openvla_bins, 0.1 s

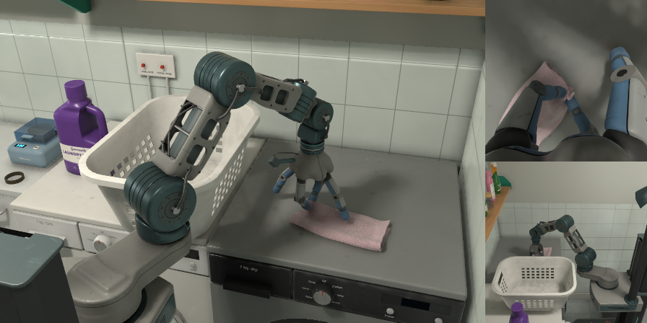R 176 107 1335, 3 86 51, 61 -42 67, 4, tips 0 -13 155, 104 0 152, 0 10 154, -104 0 153. Camera 811, -3 -86 -51

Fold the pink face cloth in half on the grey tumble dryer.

128 127 127 128 128 128 0 128 128 128 127 128 128 128 129 128 129 128 129
